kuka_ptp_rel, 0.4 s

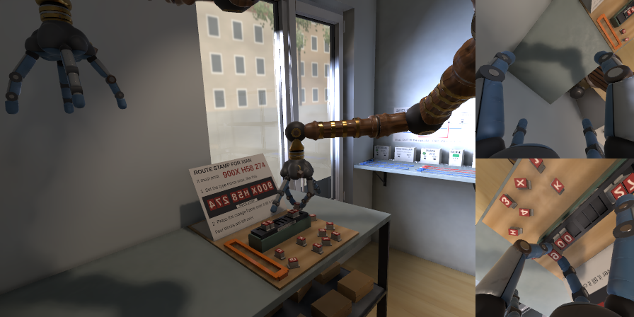R joints 63 66 -96 102 65 -89 41, 647 -344 115, 0 1 -100, 100 -1 0, 24, tips 0 -21 179, 139 0 163, 0 22 179, -140 0 163. L joints -31 108 84 79 -106 -98 40, 763 340 534, 0 0 -100, 0 -100 0, 195, tips 0 110 179, 110 0 179, 0 -110 179, -110 0 179. Torso joints 452. Base. Camera 43 412 483, 78 -60 -18, -62 -78 -8

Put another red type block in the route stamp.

R: PTP_REL {A1 -0.36, A2 -0.62, A3 -0.60, A4 -1.25, A5 -0.61, A6 0.50, A7 -0.80}
R: GRIP(20.2)
